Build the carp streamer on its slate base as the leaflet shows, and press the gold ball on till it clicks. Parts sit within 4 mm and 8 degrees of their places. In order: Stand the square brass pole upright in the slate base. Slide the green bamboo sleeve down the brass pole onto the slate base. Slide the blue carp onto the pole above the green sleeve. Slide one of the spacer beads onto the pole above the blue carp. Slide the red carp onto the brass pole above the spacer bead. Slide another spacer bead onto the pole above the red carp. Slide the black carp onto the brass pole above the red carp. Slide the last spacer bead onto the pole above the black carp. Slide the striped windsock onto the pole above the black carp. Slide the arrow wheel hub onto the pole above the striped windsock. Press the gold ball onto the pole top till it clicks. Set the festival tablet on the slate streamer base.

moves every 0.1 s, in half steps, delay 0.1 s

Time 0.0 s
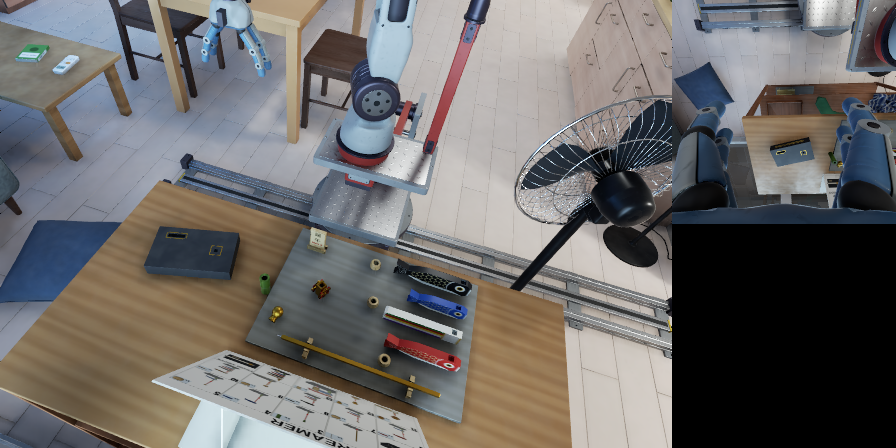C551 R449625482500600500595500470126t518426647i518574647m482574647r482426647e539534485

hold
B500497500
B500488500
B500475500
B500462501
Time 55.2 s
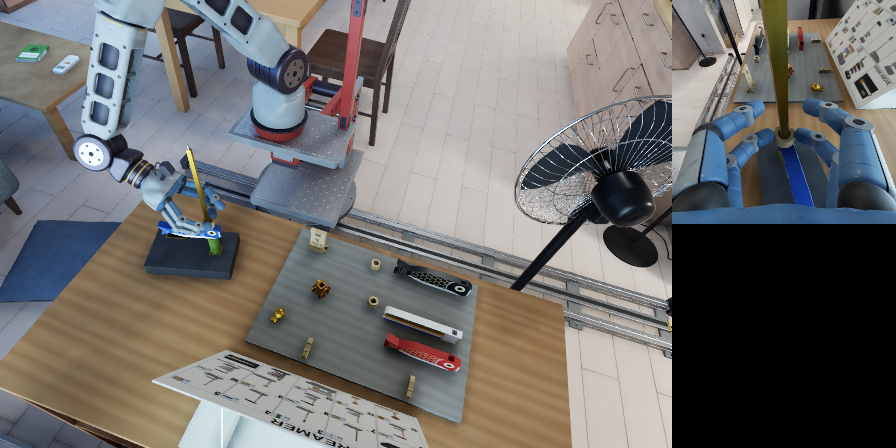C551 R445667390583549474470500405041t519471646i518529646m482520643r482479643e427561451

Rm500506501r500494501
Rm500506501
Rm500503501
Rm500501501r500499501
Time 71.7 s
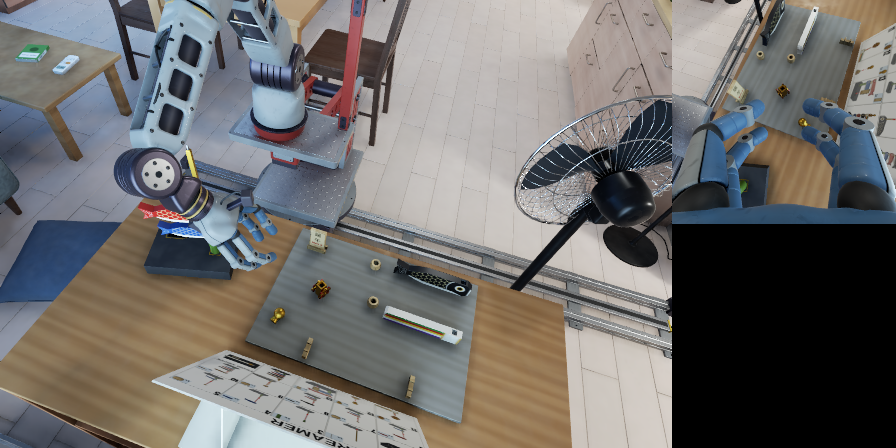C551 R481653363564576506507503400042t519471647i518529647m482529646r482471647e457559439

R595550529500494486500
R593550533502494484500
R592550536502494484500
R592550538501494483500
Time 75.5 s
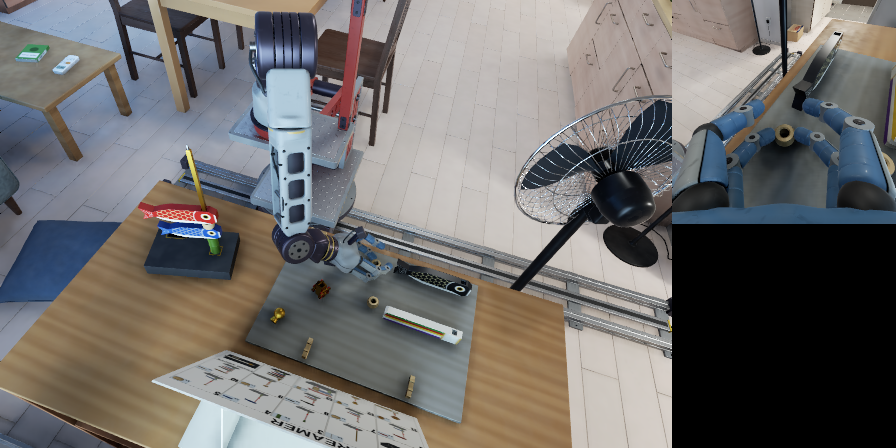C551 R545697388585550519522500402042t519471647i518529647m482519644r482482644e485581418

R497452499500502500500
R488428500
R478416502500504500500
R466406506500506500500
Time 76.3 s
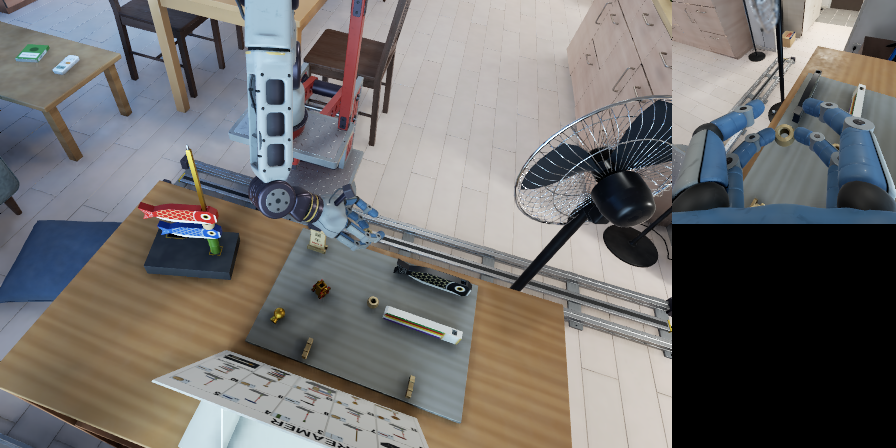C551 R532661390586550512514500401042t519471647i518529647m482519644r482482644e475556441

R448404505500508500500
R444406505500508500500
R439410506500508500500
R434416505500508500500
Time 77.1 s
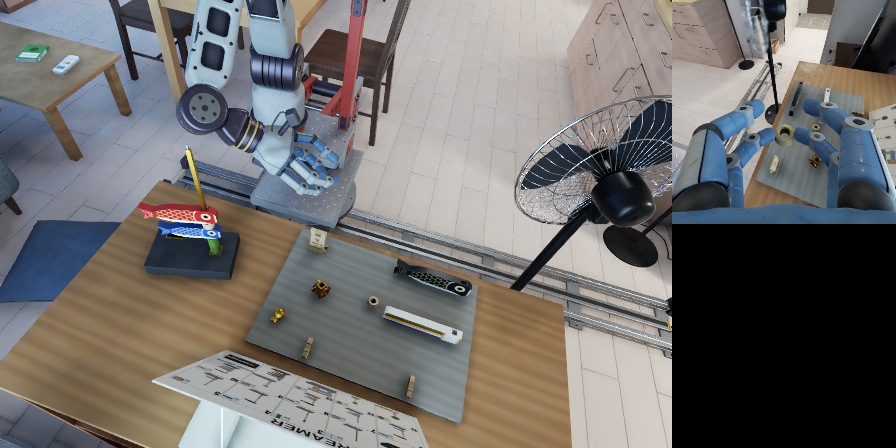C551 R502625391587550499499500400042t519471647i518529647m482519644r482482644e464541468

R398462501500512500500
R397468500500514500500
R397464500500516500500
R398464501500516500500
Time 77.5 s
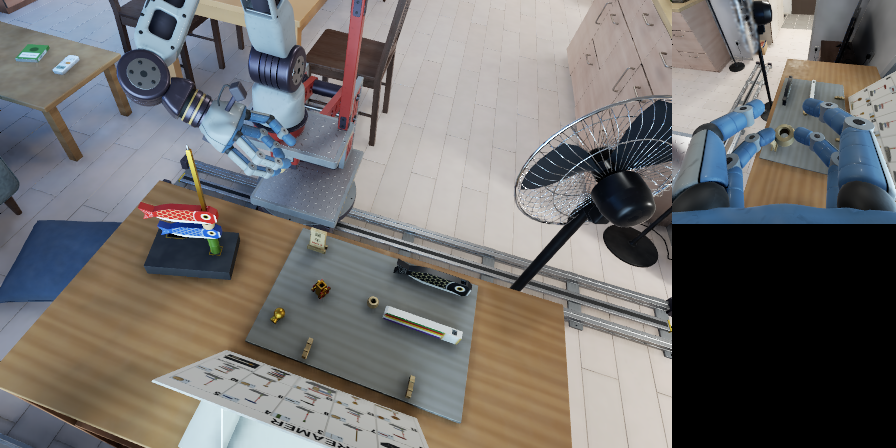C551 R482618391586550491490500401042t519471647i518529647m482519644r482482644e459540472

R400462503500516500500
R401460505500516500500
R405460504500516500500
R418466503500516500500
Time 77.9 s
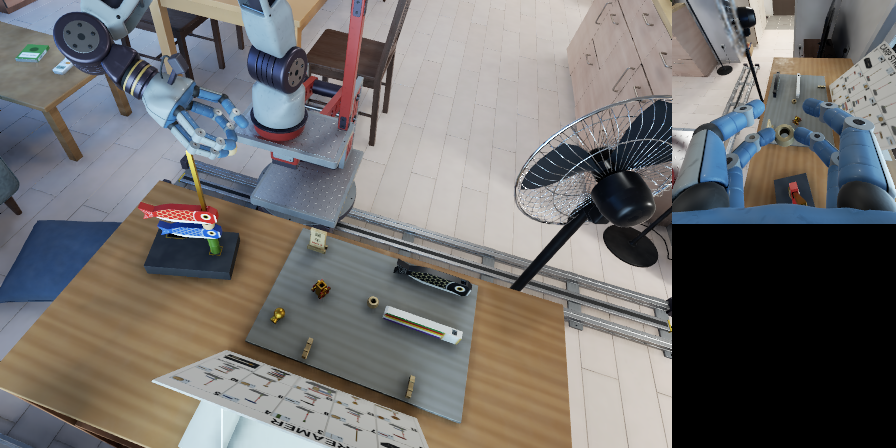C551 R457608391584550479476500403042t519471647i518529647m482519644r482482644e452540477

R437474503500512500500
R463484502500506500500
R486494500500504500500
R497498499
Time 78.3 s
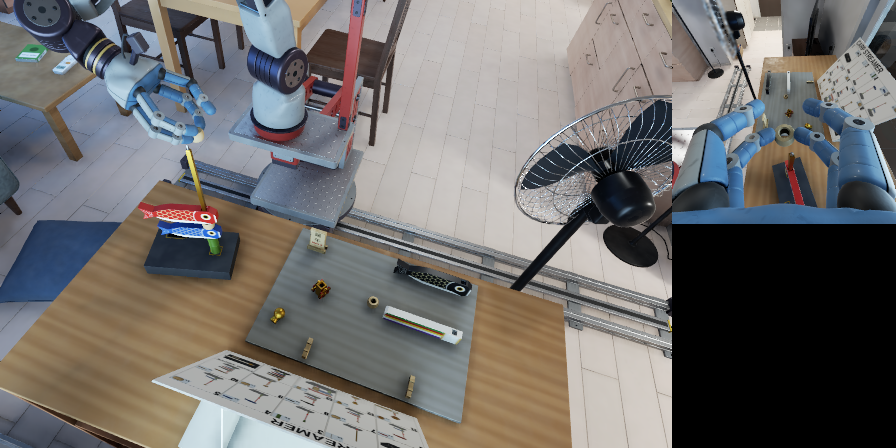C551 R448604392583550474470500405042t519471647i518529647m482519644r482482644e450540478

hold
hold
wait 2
R486508497501500497500
R474518493
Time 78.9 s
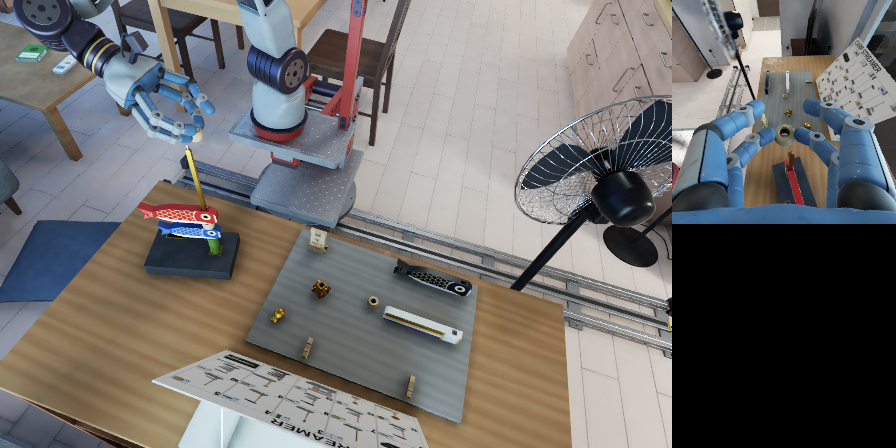C551 R447605391583549474470500405042t519471647i518529647m482519644r482482644e449540477

R477524494501500497500
R489526498
R497528499
R500530500
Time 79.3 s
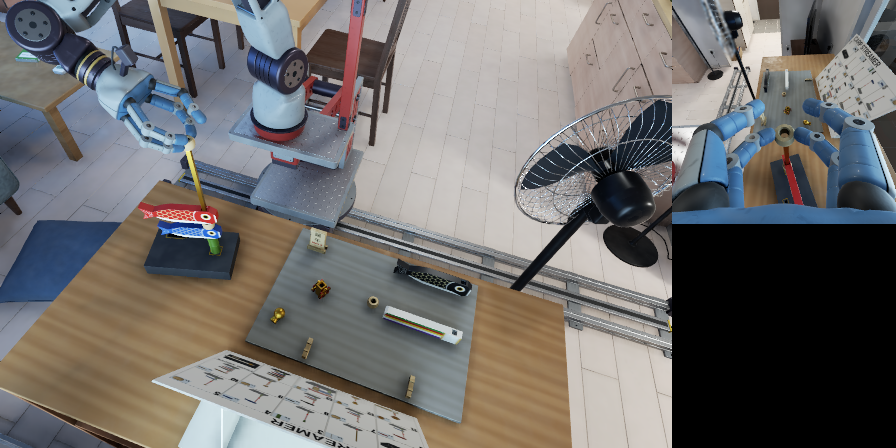C551 R444610390583548474470501405042t519471647i518529647m482519644r482482644e446542474

R500538500
R502550499
R501564497
R502574499
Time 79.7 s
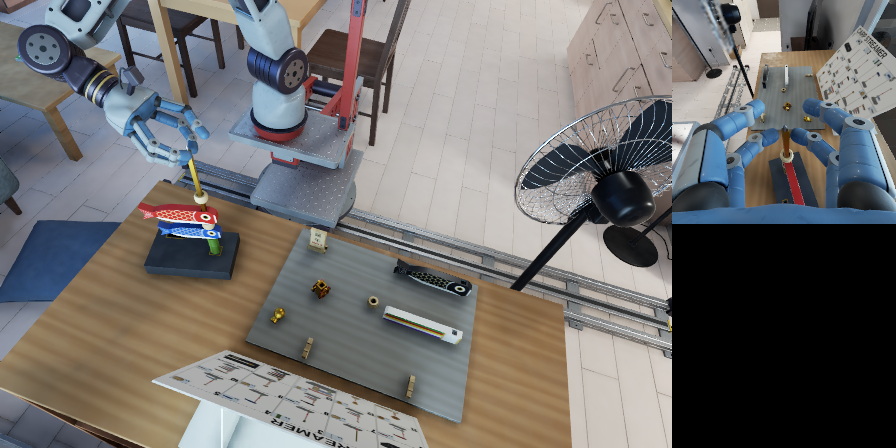C551 R444619390583548474470501405042t519471647i518529647m482515643r482486643e444543472

R500582500
R501586502
R501586502
R500578500
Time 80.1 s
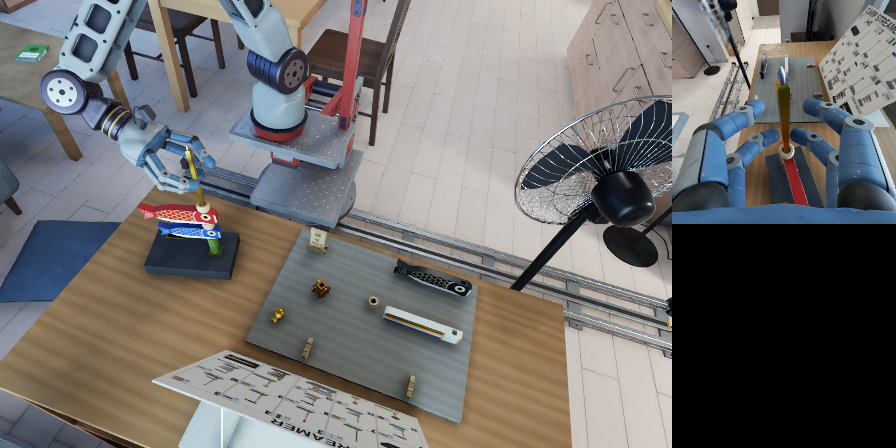C551 R444637390584548474470501405042t519471647i518529647m482514642r482486643e439548465

R500562500
R500544500
R500532500
R502522499
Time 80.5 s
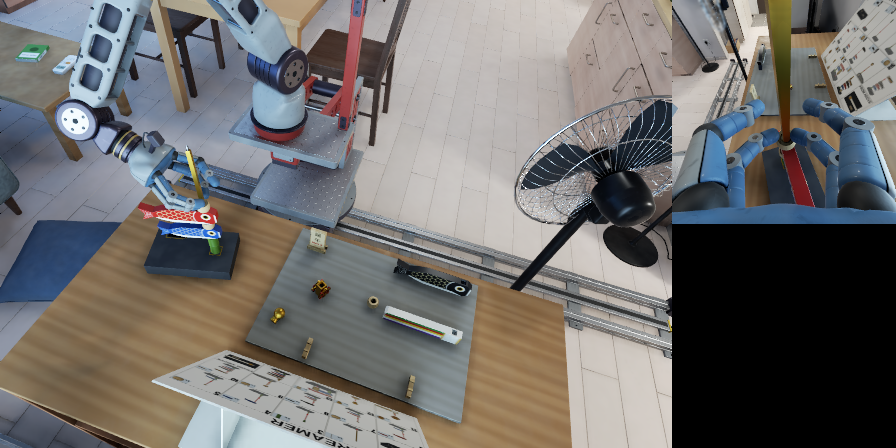C551 R444649390584548474470501405042t519471647i518529647m482514642r482486643e434553459

R501520502
hold
hold
hold
hold
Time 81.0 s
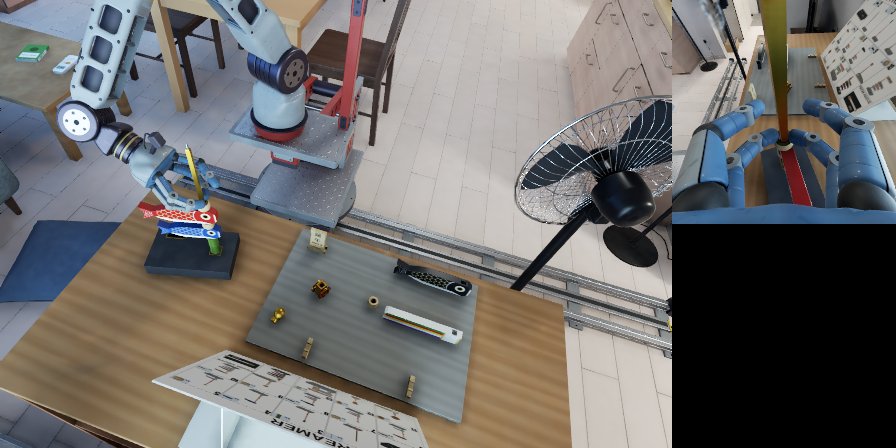C551 R444650390583548473470499405042t519471647i518529647m482512640r482486643e434553459

Rm500501501
hold
hold
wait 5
Rm500500501
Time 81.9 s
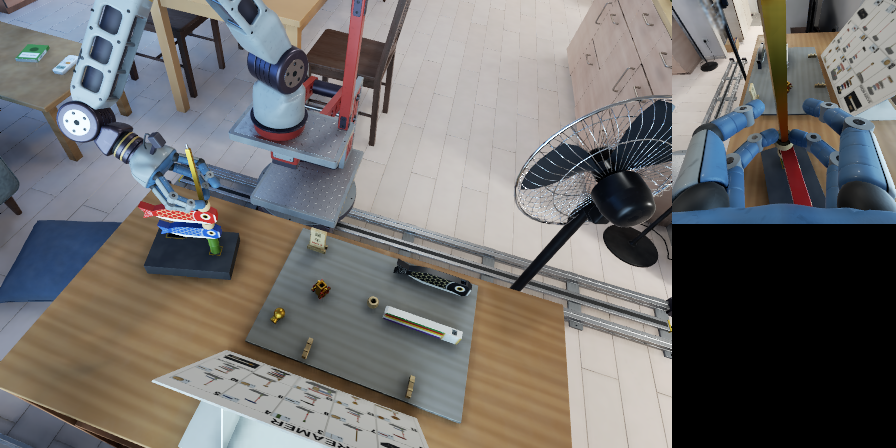C551 R444650390583548473470500405042t519471647i518529647m482513640r482486642e433553459

hold
R502504499m500496498
R502498499
R502490499
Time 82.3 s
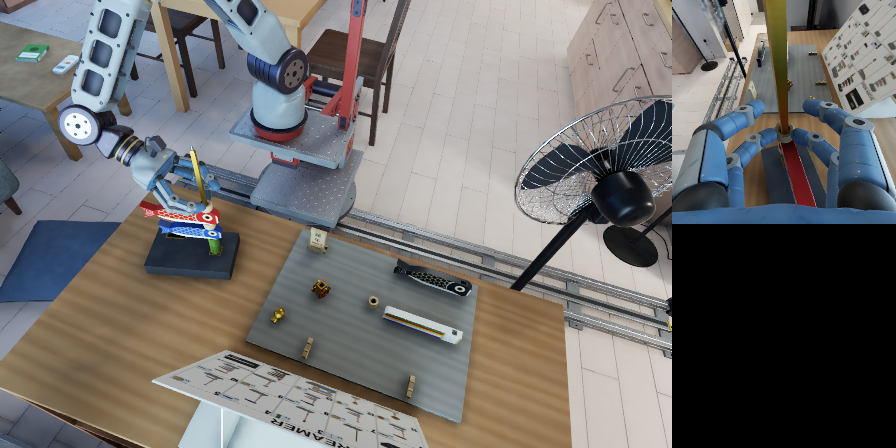C551 R444652390583549474469501405042t519471647i518529647m482516641r482483643e433554458

R502484499
R500488500m500497499
Rm500499500r500501500
hold
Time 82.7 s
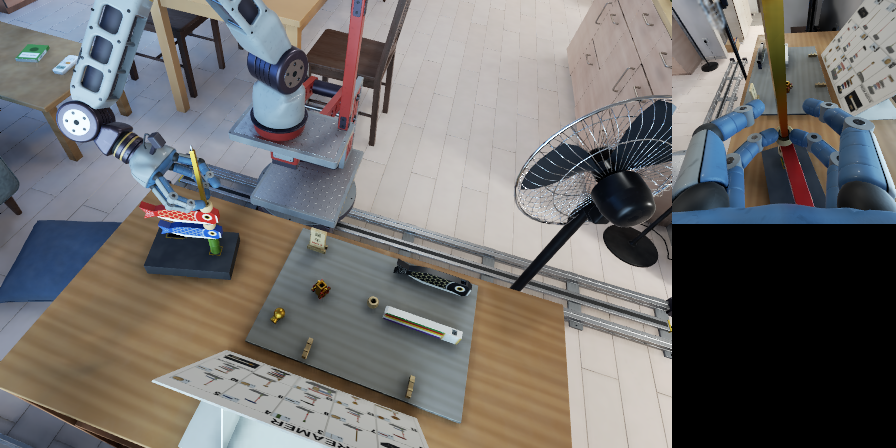C551 R444649390583549474469501405042t519471647i518529647m482513640r482485643e434553459

hold
hold
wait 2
Rm500498501r500500501
Rm500505502r500494502
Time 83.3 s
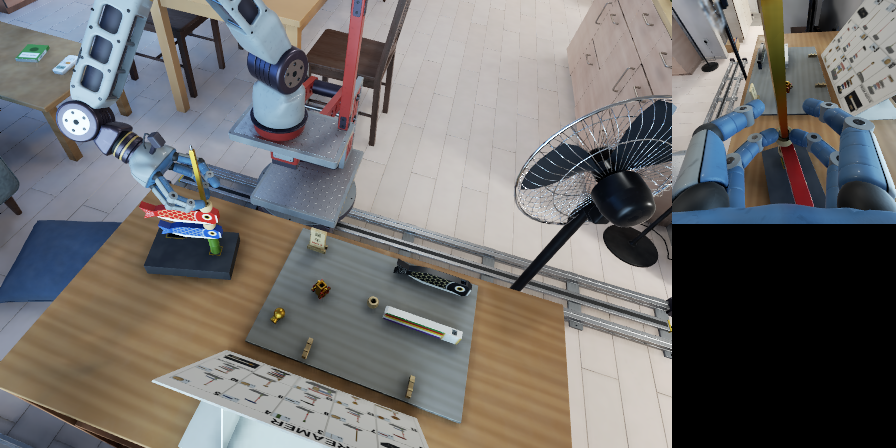C551 R444649390583549474469501405042t519471647i518529647m482513640r482485643e434553459

hold
Rm500506502r500494502
Rm500506502r500494502
Rm500506502r500494501
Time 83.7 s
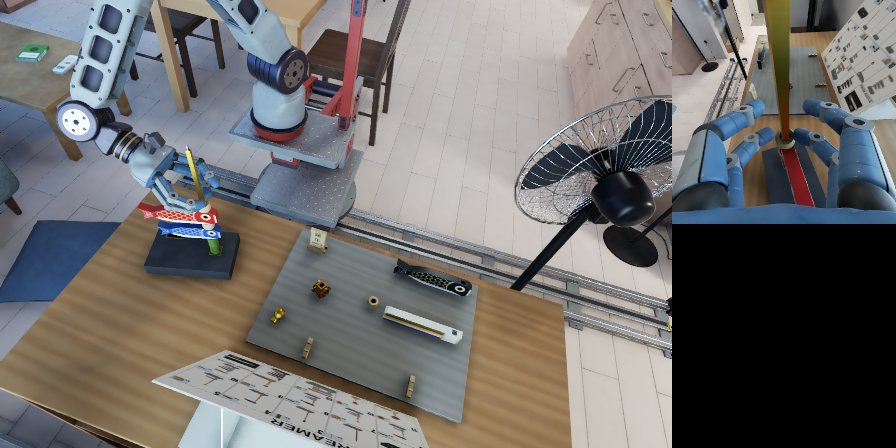C551 R444649390583549474469501405042t519471647i518529647m482518643r482479646e434553459

Rm500506502
Rm500506501r500496500
Rm500505501r500496500
hold
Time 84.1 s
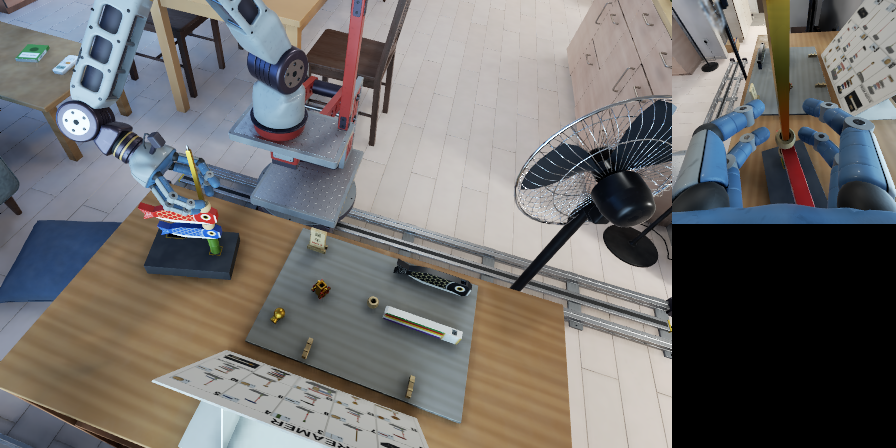C551 R444649390583549474469501405042t519471647i518529647m482526645r482473646e434553459

Rm500502501
Rr500499500
R498496501i500499500m500501501r500501500
R484482505r500501500
R474464507
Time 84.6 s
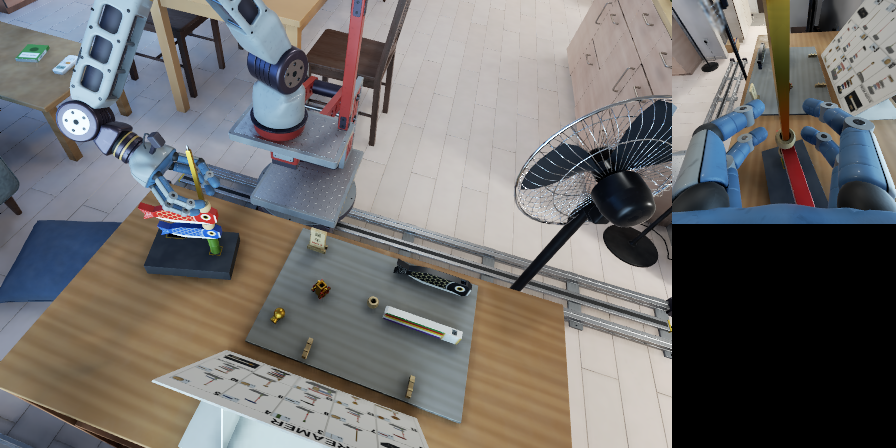C551 R444649390583549474469501405041t519471647i518529647m482529646r482471646e434552460

R493440500501500502500
R522422490500500504500
R548414483502500506500
R562414479502500506500
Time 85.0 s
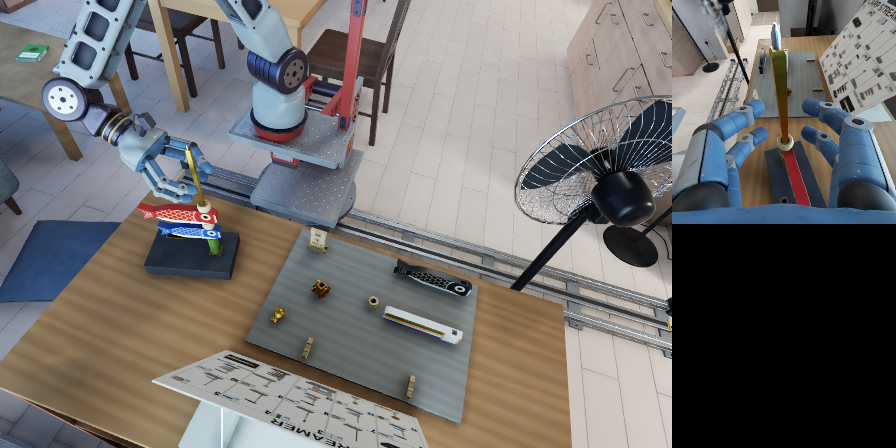C551 R445635390582551474469500405041t519471647i518528647m482529646r482472646e442546467

R567414475502500506500
R567414475502500506500
R571418478502500506500
R577424479503500508500
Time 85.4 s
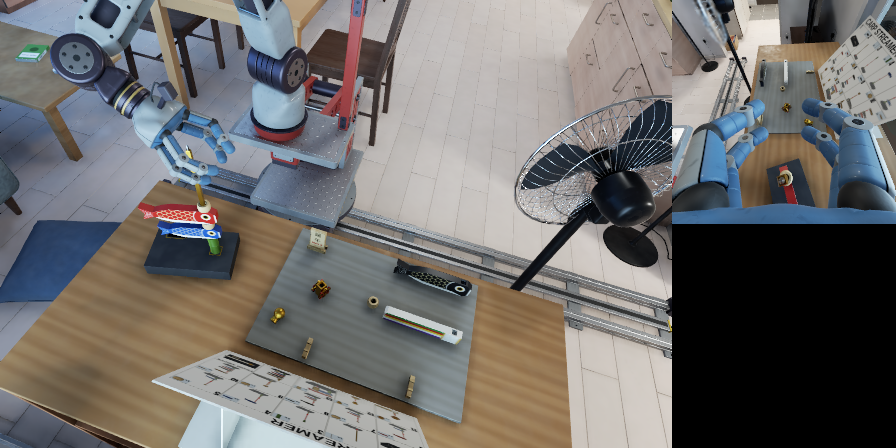C551 R459616385579555475469500405041t519471647i518528647m482529646r482472646e454540475

R585436481504500509500
R593452482504500509500
R602480489503502512500
R605506494503502512500
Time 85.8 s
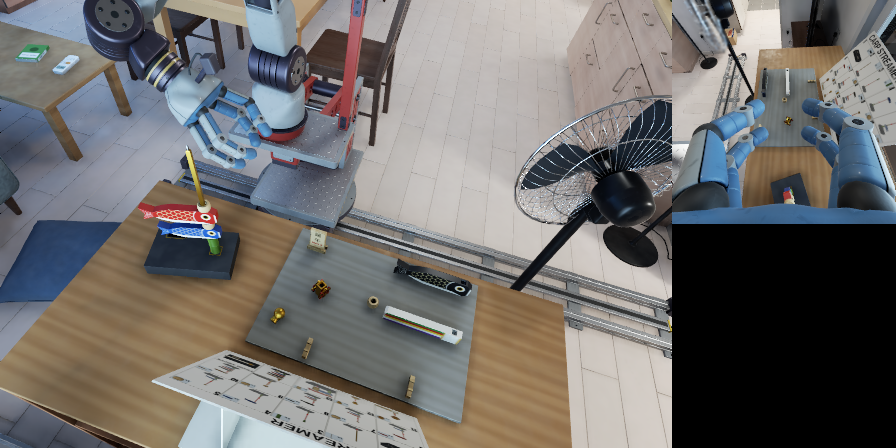C551 R476605381576561476469501405041t519471647i518528647m482529646r482472646e461538480

R601534501503500512500
R593556507504500514500
R583568511504500514500
R577576512503502512500
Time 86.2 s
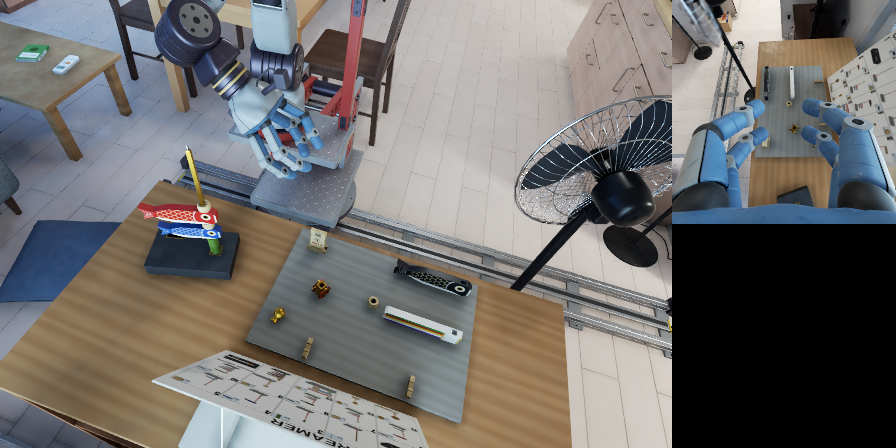C551 R498611381569569478469501405041t519471647i518528647m482529646r482472646e468536483

R576580510502502511500
R578578507504500509500
R579576504504500509500
R580574503502500511500
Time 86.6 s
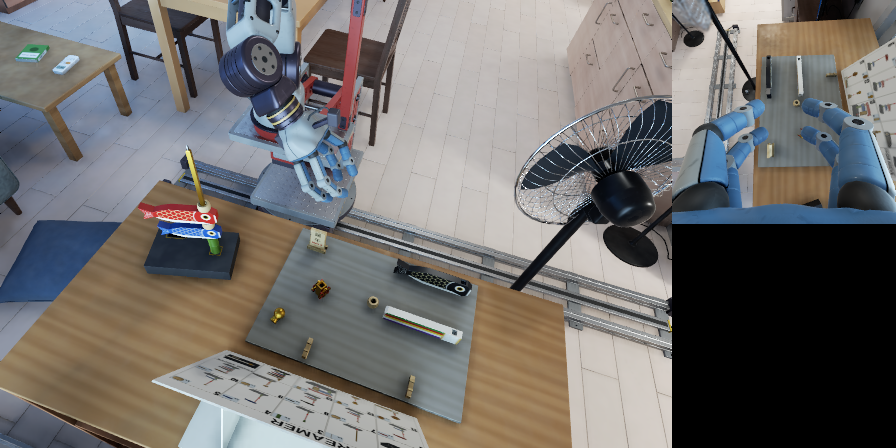C551 R515628383562576480468501405041t519471647i518528647m482529646r482472646e473537480

R581574500502500511500
R582574497503500508500
R583572496503502508500
R584570493503502508500
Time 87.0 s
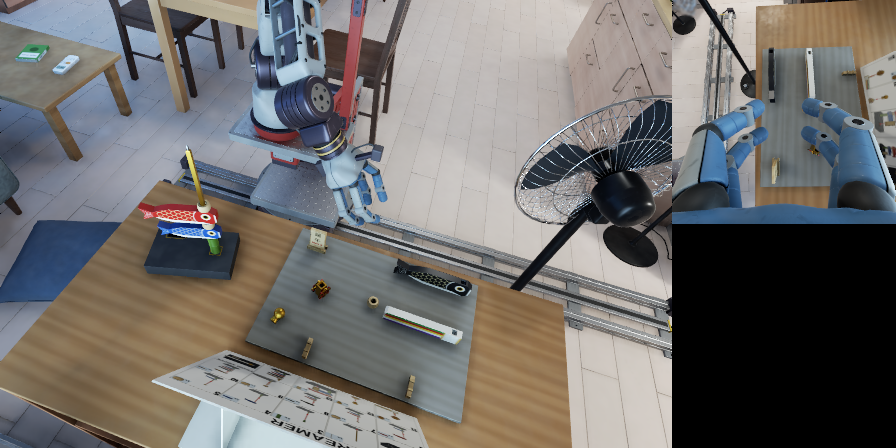C551 R533645383557580481468500405041t519471647i518528647m482529646r482472646e480540470

R586570492503500508500
R586570492503500508500
R584568491500500507500
R584568491500500507500
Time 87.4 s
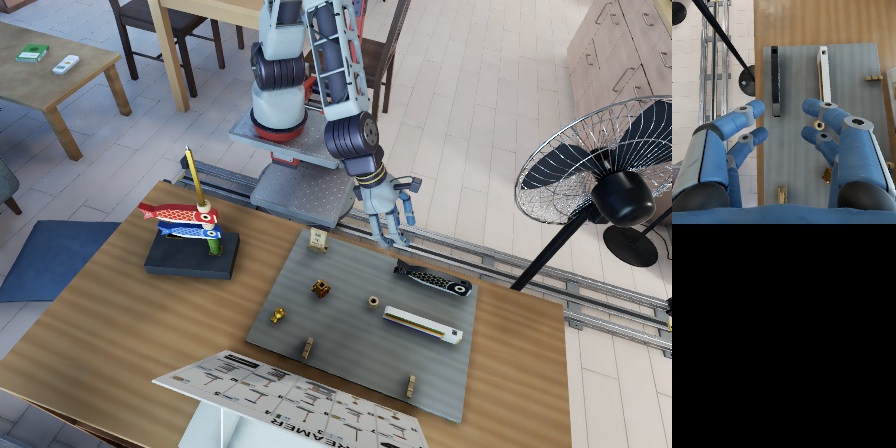C551 R551661382551584483468501405041t519471647i518528647m482529646r482472646e491547459

R585568488502500506500
R582564487502500506500
R572554489502500506500
R557542492
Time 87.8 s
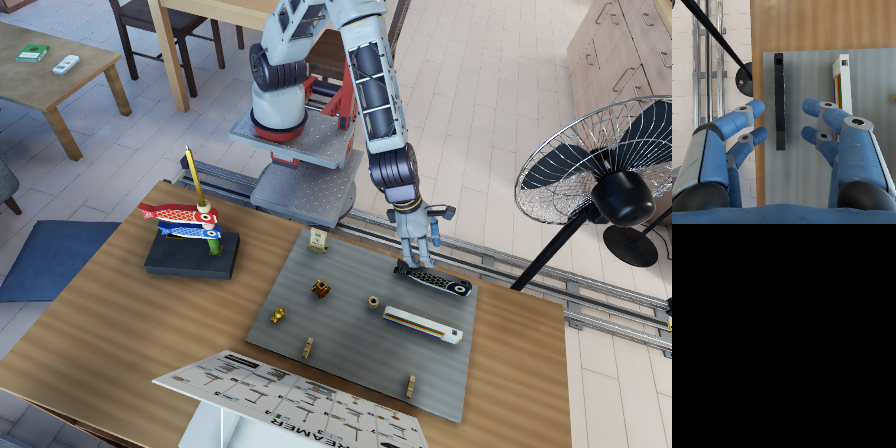C551 R571677379546588484468500405041t519471647i518528647m482529646r482472646e508559448

R533524495501502502500
R513510499
hold
hold
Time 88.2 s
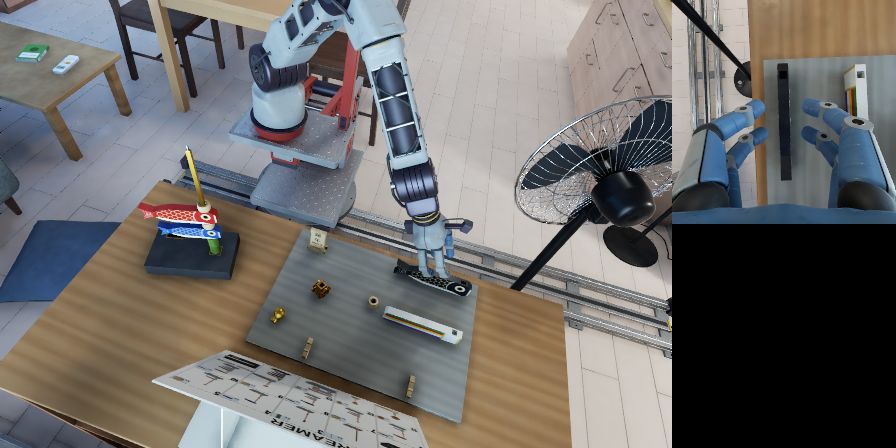C551 R578682379544589485467500406041t519471647i518528647m482529646r482472646e512562446

hold
R503522498t500503500i500497500m500497500r500503500
R508542497499498498500t500505500i500496500m500496500r500504500
R508550497t500501500i500498500m500499500r500501500
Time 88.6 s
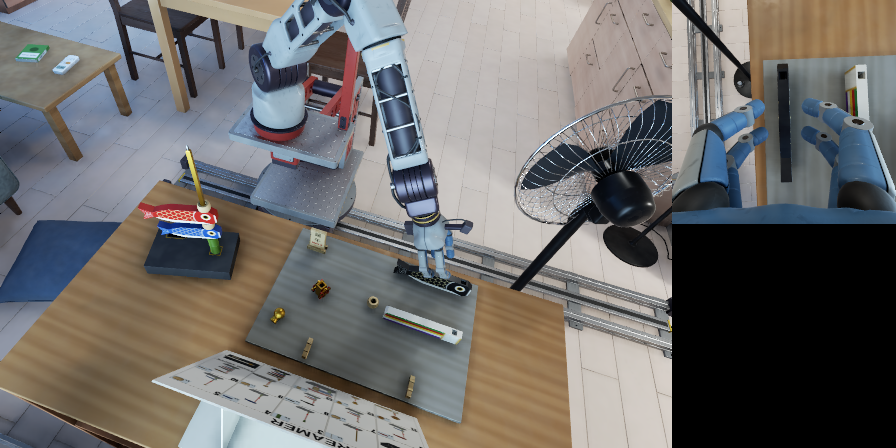C551 R578685378544588485467500406038t519473647i518527647m482527646r482473646e513565444

R506546498t500507499i500490498m500490498r500510498
R506542498t500501500i500499500m500499500r500501500
R506536498t500503499i500496499m500496499r500504499
R503522501t500498500i500503501m500502501r500497501
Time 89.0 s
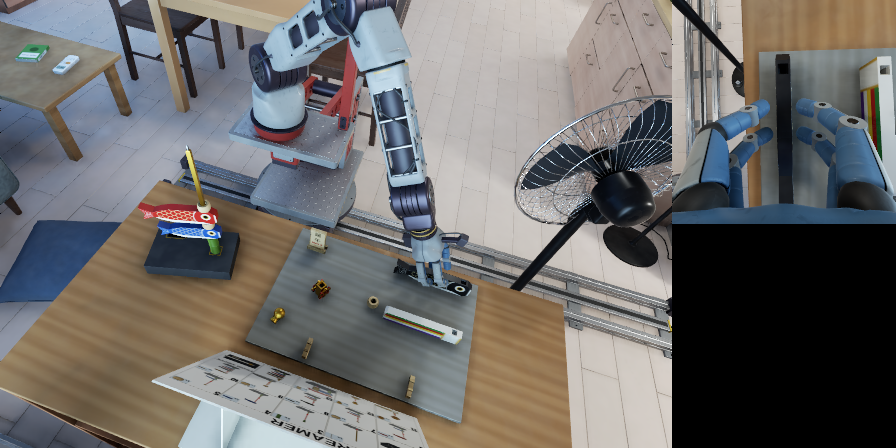C551 R580694378545588485468500405027t519478646i518521646m482522645r482479646e516569440

R500508500
Rt500499501m500502501
hold
Ri500498500m500499500r500501500
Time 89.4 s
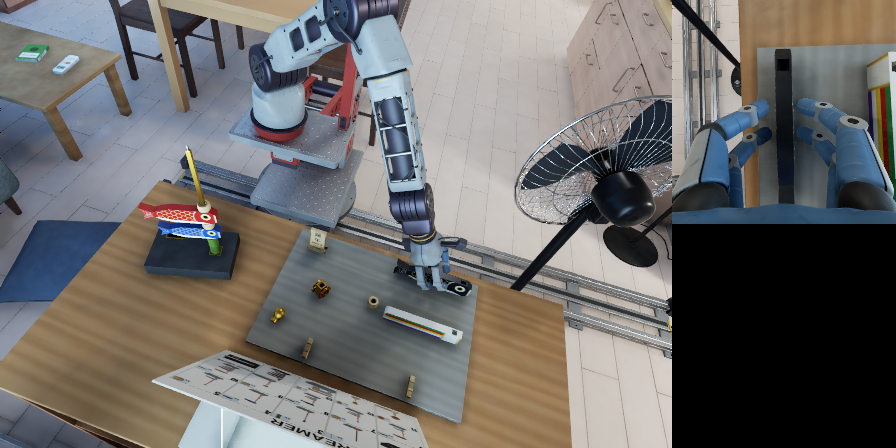C551 R580696378545588485468500405031t519476647i518523647m482524646r482477646e517571439

Rt500504500i500495500m500495500r500505500
Rt500507500i500491500m500492500r500508500
Rt500505500i500495500m500495500r500505500
Rt500505500i500495500m500495500r500505500
Rt500501500i500499500m500499500r500501500
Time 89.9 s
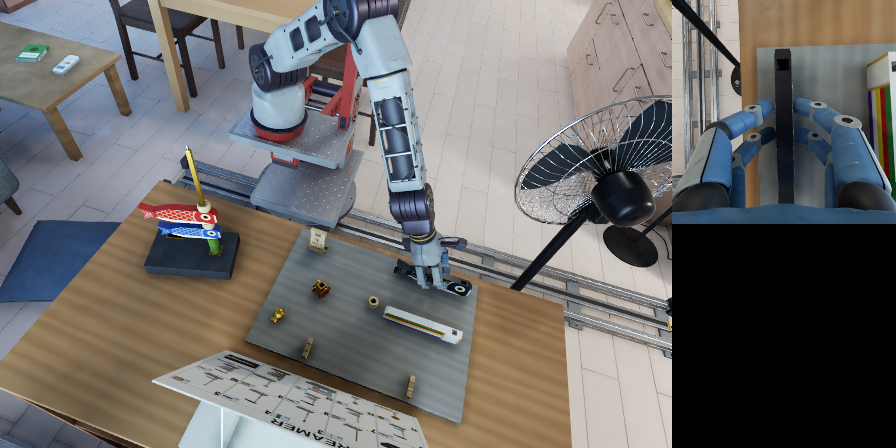C551 R580696378545588485468500405018t519482647i518516647m482517646r482483647e517571439

Rt500507498i500490497m500490497r500510497
Rt500515493i500478489m500479490r500521490
Rt500522489i500469483m500469484r500531484
Rt500520490i500472485m500472485r500528485
Rt500519491m500473486r500527486
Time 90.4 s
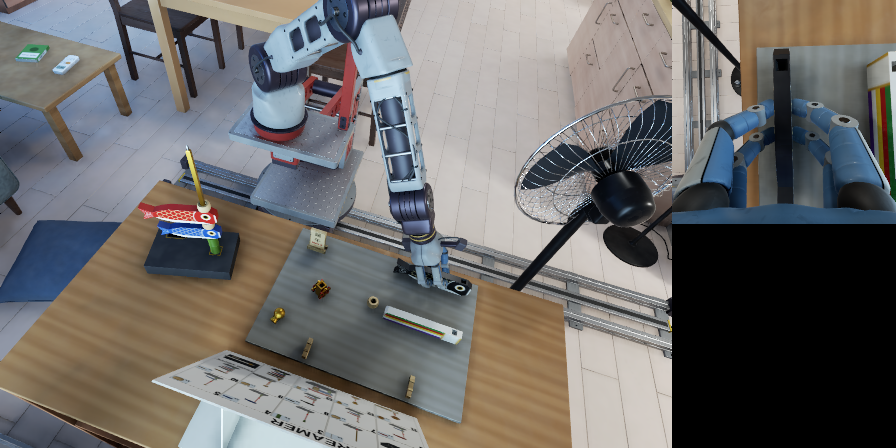C551 R580696378545588485468500405012t519486646i518513646m482514645r482486646e517571439

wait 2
R498474501
R494448502
R473432506502498499500
R447430513503496501500
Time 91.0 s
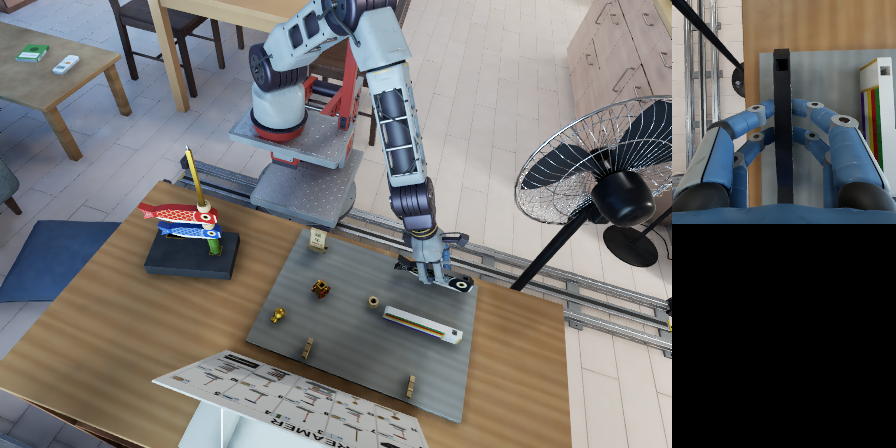C551 R579691378545588484468500405012t519486646i518513646m482514645r482486646e515567442

R427430519500494500500
R415436524500494500500
R409440525503494501500
R406440525503492501500
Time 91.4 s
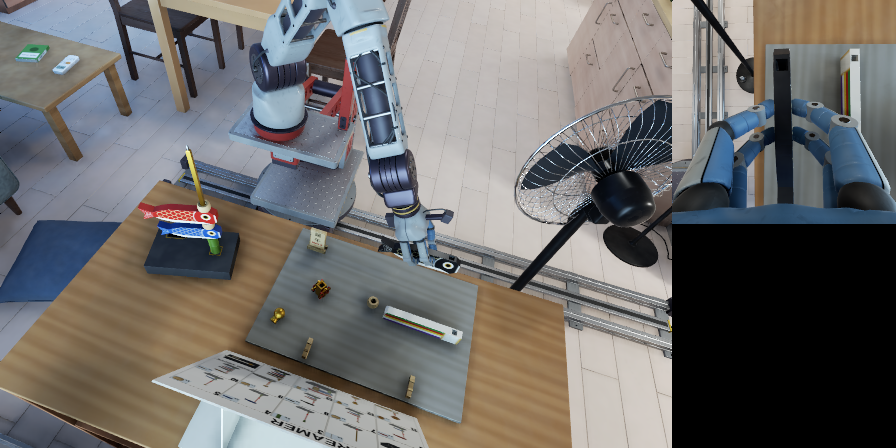C551 R562674383546588487472500404012t519486646i518513646m482514645r482486646e499553452

R406440525501492502500
R408438524501494502500
R409438521501494502500
R409436518503494501500
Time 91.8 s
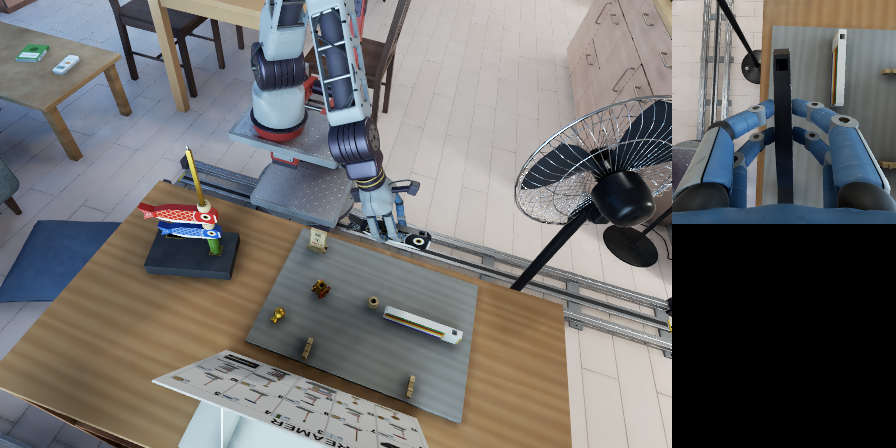C551 R544663387546588489476501403012t519486646i518513646m482514645r482486646e490546460

R410434520503494501500
R409434518501494502500
R411434517501494502500
R412432514501494502500
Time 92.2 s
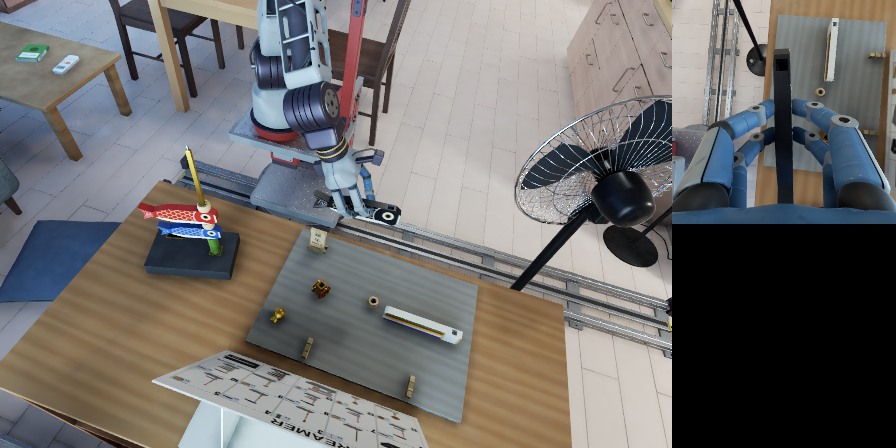C551 R522647392546588492481501402012t519486646i518513646m482514645r482486646e477538475

R412430514503492501500
R412430514503494501500
R411430513501494502500
R411432513501494502500
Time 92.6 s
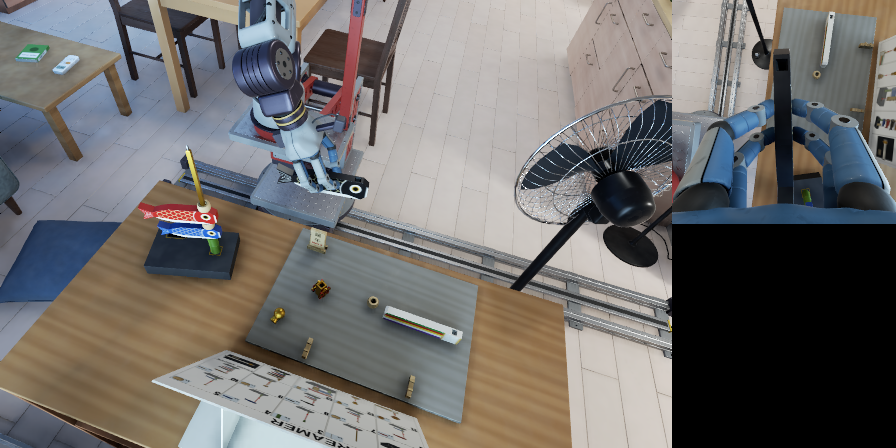C551 R505634395547588494484502401012t519486646i518513646m482514645r482486646e473536483

R408436509501494502500
R406438509501494502500
R403442508503494501500
R399446506502494499500
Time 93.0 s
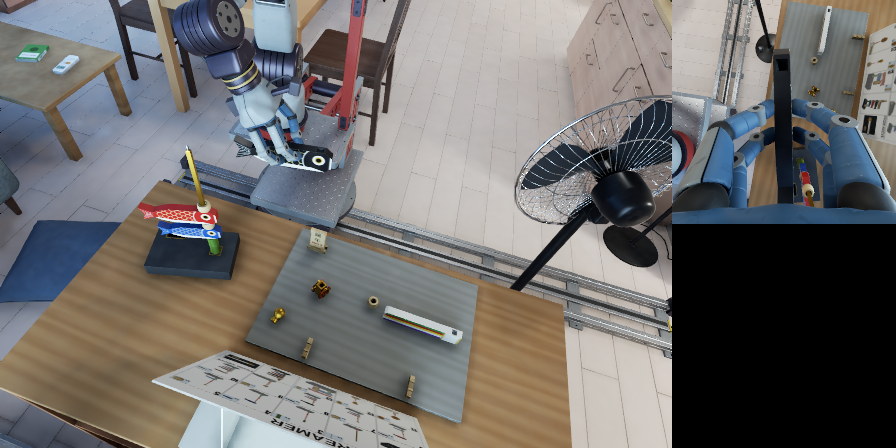C551 R485619398546589496489502401012t519486646i518513646m482514645r482486646e469535489

R398454504
R394460502501496502500
R392466499501494502500
R389470498
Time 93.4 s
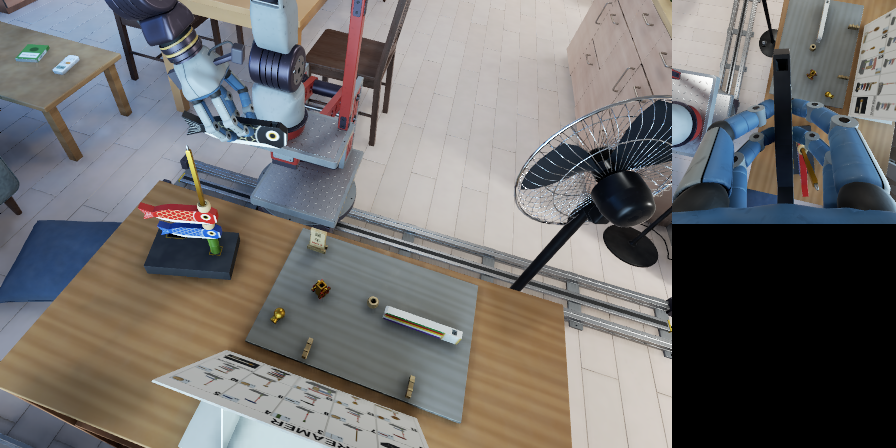C551 R463609399547588498492502400012t519486646i518513646m482514645r482486646e465536487

R389478498503496501500
R392486496503496501500
R406492494501496502500
R427496495
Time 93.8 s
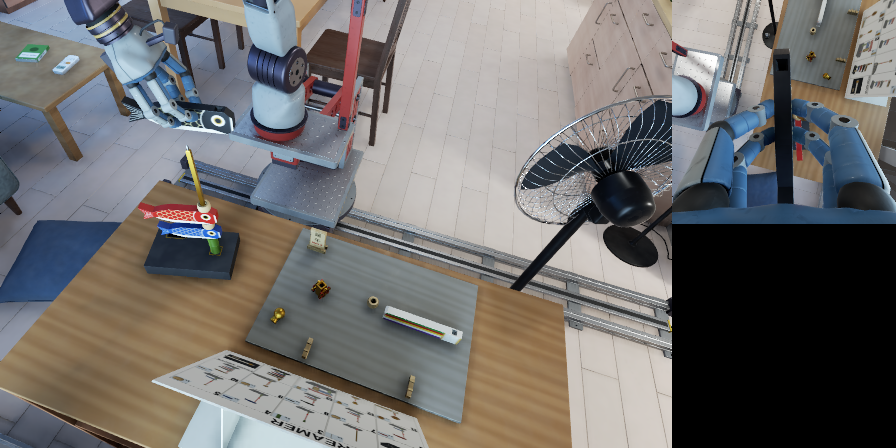C551 R439604399547588501495503400012t519486646i518513646m482514645r482486646e457538480

R457498497
R482500498
R496500500
hold
